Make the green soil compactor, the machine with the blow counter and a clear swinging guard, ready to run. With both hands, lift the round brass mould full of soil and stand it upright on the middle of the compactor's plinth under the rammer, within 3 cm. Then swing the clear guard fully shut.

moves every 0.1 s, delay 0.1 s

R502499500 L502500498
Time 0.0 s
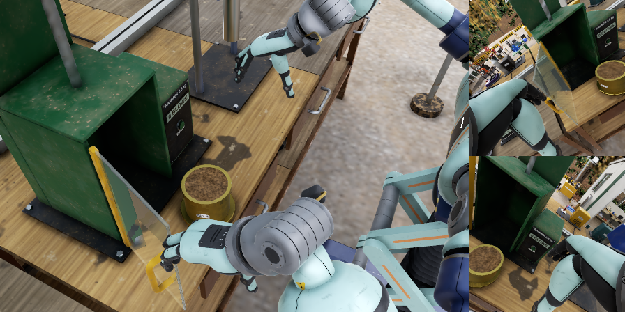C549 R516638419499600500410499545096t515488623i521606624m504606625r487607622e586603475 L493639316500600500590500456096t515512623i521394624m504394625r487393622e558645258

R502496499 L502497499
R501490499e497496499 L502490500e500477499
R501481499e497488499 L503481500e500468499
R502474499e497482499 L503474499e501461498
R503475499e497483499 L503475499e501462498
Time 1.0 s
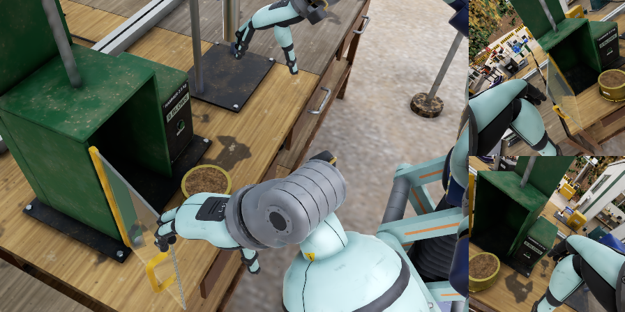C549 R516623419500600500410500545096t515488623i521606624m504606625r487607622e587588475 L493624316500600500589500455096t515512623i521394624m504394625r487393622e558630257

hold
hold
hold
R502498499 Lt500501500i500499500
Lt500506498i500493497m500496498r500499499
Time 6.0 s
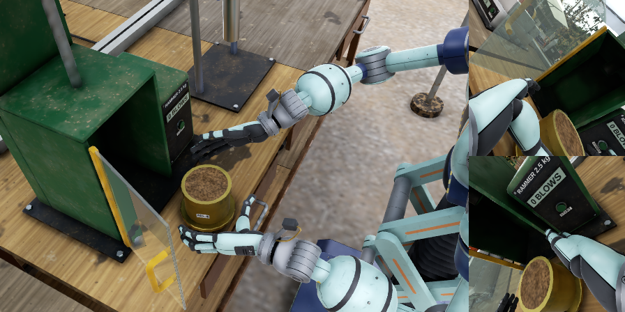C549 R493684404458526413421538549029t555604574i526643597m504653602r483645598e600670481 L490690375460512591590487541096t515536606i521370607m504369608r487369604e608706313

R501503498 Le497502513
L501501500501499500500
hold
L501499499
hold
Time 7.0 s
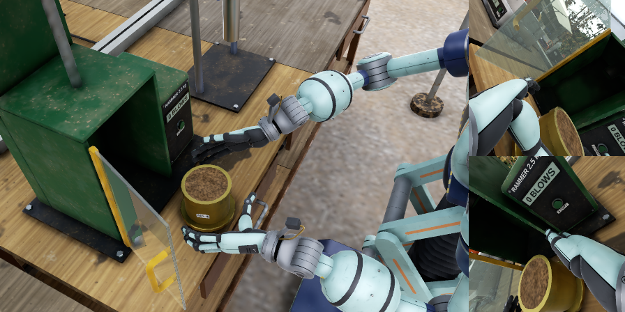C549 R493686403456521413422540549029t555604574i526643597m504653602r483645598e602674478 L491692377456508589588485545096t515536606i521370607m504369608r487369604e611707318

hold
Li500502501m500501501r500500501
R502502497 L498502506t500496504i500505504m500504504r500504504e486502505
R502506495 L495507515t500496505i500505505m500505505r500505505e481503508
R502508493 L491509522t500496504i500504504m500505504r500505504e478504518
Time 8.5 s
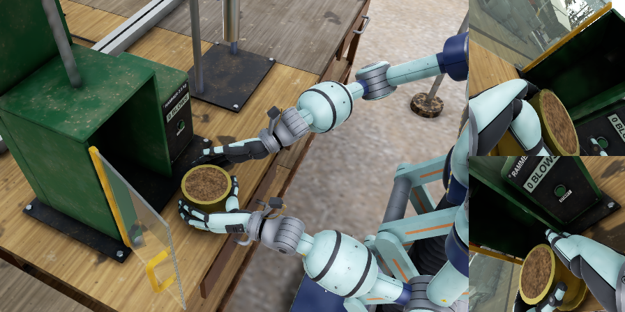C549 R493690396456521413422540549029t555604574i526643597m504653602r483645598e601678473 L484695392456508589588485545096t515523617i521391623m504389623r488389620e604708329

R501499494 Lt500496502i500502501m500505502r500506502
R502499495 Lt500501499m500505501r500499500
R502500496 Lm500505500
R502499495 Lt501498500i500503501m500501500r500501500
R502499495 Lt500484505i500510503m500504501r500503501
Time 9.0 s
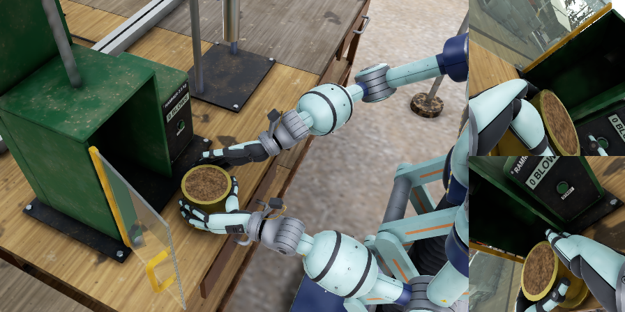C549 R493690394456521413422540549029t555604574i526643597m504653602r483645598e601678471 L484696391456508589588485545096t515522618i521391623m504395625r488391621e604708329

R502499495 Lt501473507i500516504m500508501r500504501
R502499495 Lt501468506i499519504m500512501r500505501
R501500495 Lt501471505m500513501r500507502
R501500495 Li499518504
R503500491 L500500504
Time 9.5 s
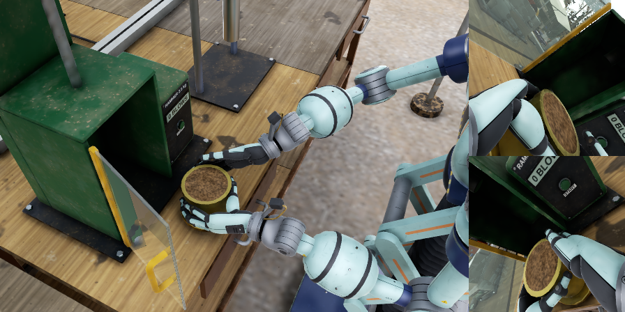C549 R493690392456521413422540549029t555604574i526643597m504653602r483645598e600679470 L484695391456508590588485545096t515515621i521395624m504394625r487392621e604708329

R506499486 L501500509
R507499483 L501499514
R508499481i500499501 L501499517e489500518
R508498481i500497504r498496505 L500499517t501470504m500512502r500506502
R508498482498498500500m499498503r498493509
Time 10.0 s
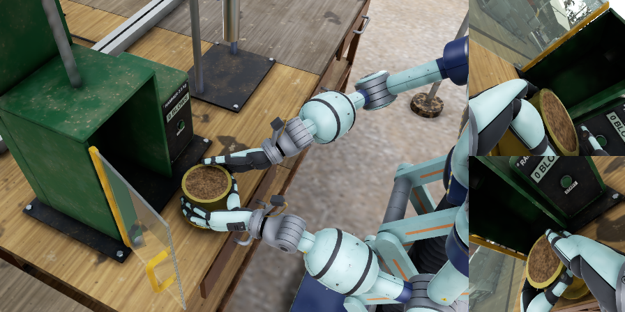C549 R494690389454523414423538552033t555604574i527647591m505657597r484651589e600681466 L485696393455508589588486545096t515514621i521393623m504393625r487391621e604708330

Ri499494508m499495507r497491511
Ri499494509m499493509r497490512
Rr497489513
R505496481i500492510m499494508r497489514 L497498514
R506494478i500493510m499493508r498489513 L497497515e486500517
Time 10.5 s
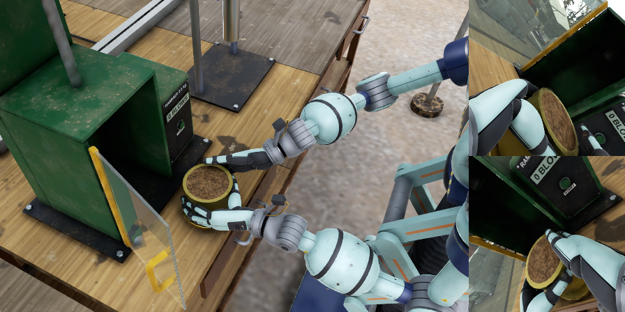C549 R494690389452524415424537553034t555604574i527649590m504656599r483649592e601682466 L485695393456508589588486545096t514513622i521391623m504392625r487389620e604708330

R506489477i500492510r497490512 L497492515e484500516
R507483477i500492510r498487514 L497487515e483500516
R507477477m500492509r498486515 L497481514e481499517
R508472476i502490512r500485516 L499475514e479499514
R509469476m502491510 L501470513e477499511
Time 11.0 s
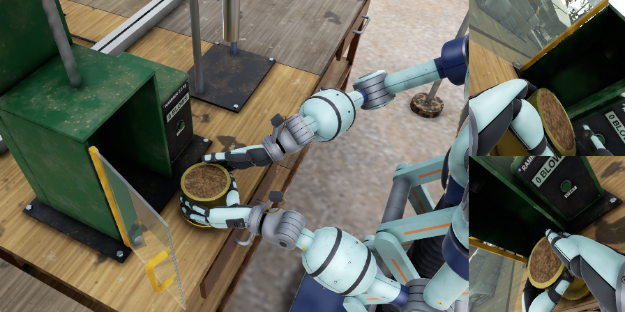C549 R493688389452525416425539554033t555604574i525648591m502655599r479649592e600681466 L484694394456509589588484545096t511512622i518390622m503391625r486388620e602708327

R509468476i503489513 L501470513e475499509
R509472476i503488514m503491510r503485516 L501473513e476499510
R508477476i504487514m503491510r504485516 L500478513e479499512
R509482476m503491510r505484517 Le483499515
R509485475m503491510r505483517 L501486513
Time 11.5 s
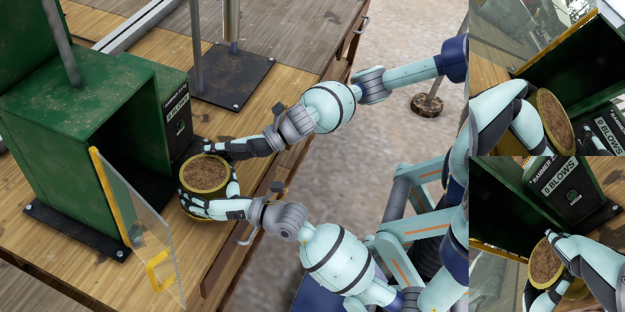C549 R493680390452525416426540554031t555604574i526645594m503654601r479648593e597677468 L484686394456509589588484545096t511511622i517389622m503391625r486388620e597708323

Ri503486514m503491510r505482518
Rm503490510r505481518
R509487475r505481518
R507487474i502486513r505480518 L499489512
R504487473497493503500r506480518 L496489510e480499512
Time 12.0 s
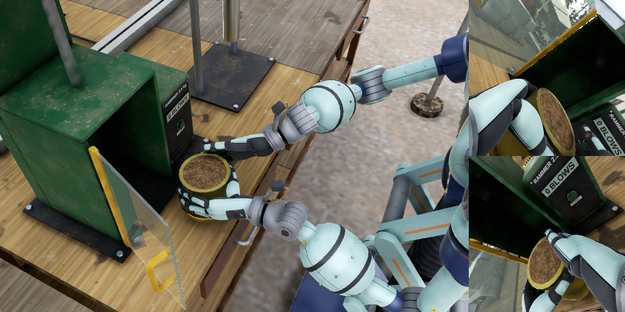C549 R493679390451525416427540555029t555604574i527644596m504653603r481647594e597677468 L484686394456509589588484545096t511511622i517389622m503391625r486388620e597708323

R499486472497492503500r506480519 L490489509501499502500e472498509
R493486472i502487512m502492508 L485488510e466497507
R487485473497492504500r506479519 L478489511501499501500e460495507
R483486475497492503500m502493508r506478519 L473489512501499501500e458493512
R478486475497491503500r506478520 L469489513501499502500
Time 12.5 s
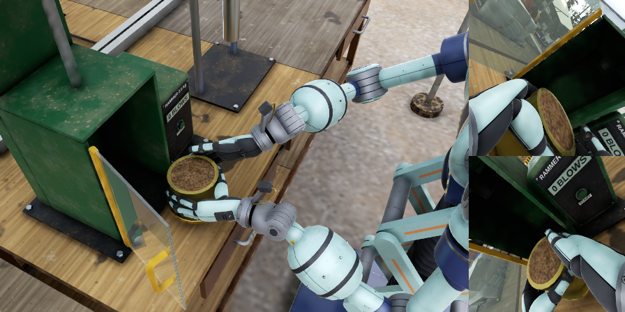C549 R485679388453525415426540553028t555604574i527642598m505652603r481647595e593674465 L476685392454509588587483547096t510511622i517389622m503391625r486388620e589706318

R475487475m501493507r506477520 L466490513501499502500
R477488474497492504500i501488512m501493507r507477520e472470479 L467491513501499502500
R481488473e472466481 L471491512
R487489472497493504500i501488512r507476520e475466481 L477492512501499502500e472493526
R494493471497493503500i501488511e478471480 L482495512e478495527
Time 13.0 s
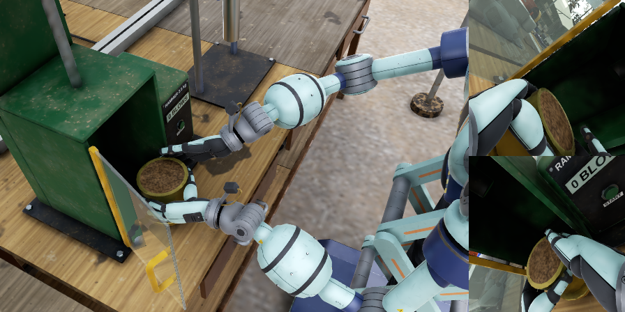C549 R469680388456525414424541550029t555604574i527643597m505652603r482646596e583662460 L459687391451509587585484549096t510511622i518389622m503390625r487388620e575703320

R499495471498493503500m501495506 L487497512
R503494471498493503500i501489511r507475520 L491497512
R506493471497493503500 L494496512
R508492471i501490510 L496495512
R510493474m501493507 L498494510501500502500
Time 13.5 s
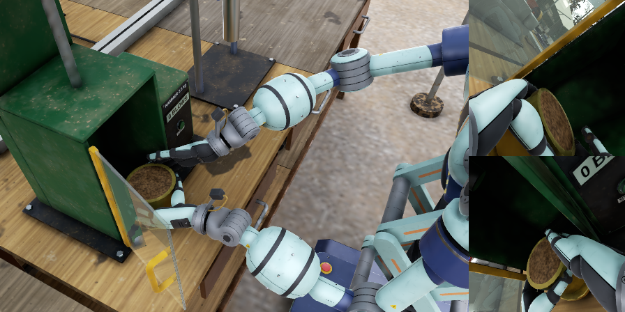C549 R463685388457525413423541549029t555604574i527642598m505653603r482645597e578655456 L453691390451509586585484550096t510511622i518389622m503390625r487388620e572702322

R512496479i501491509r506475520 L500496508
R512498484498493503500m500494506 L501498505
R511500488i499492507m499496504 L501498503
R511500488i498493506m498497503r503477518 L500498504
R511499486i498497503m498499501
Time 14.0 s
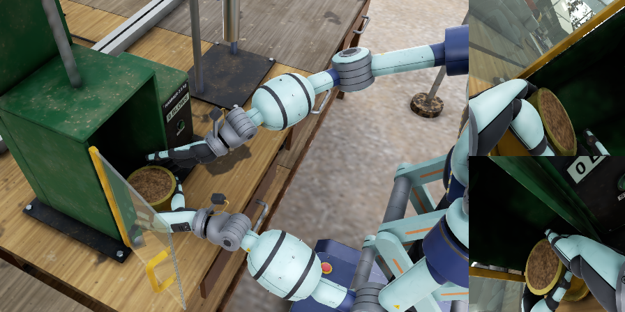C549 R462686389458521412423543547023t555604574i529636605m506648608r486642600e577654454 L453692389450508586585485551096t512511622i519389622m504390625r488388620e572702322

Ri497499501m499506494r501480515 L499497506t502473503i501523507
Ri497500500m500507493
Ri497502498m500505494r500481514
Ri498503497r499482513 L498498510
Ri500506494r499483513 L495499511
